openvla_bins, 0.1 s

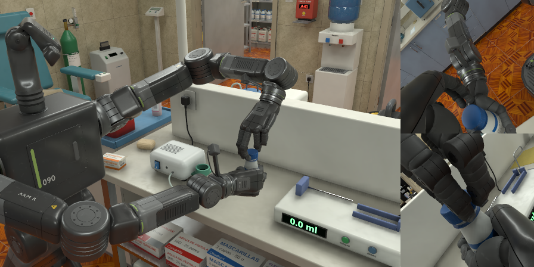R 152 103 1118, 21 -16 97, 98 5 -20, 0, tips 16 48 118, 22 54 124, 4 50 122, -12 49 120, -29 52 109. L 141 48 1037, 3 91 41, 66 -32 68, 42, tips 16 -18 125, 24 -75 125, 7 -75 125, -10 -40 60, -22 -39 55. Camera 750, -3 -91 -42

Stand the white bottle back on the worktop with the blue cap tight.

128 128 128 128 128 128 0 128 128 128 128 128 128 128 128 128 128 128 128 129 128 128 128 128 128 127 113 121 110 128 128 128 128 128 128 128 128 128 128 128 128 128 128 128
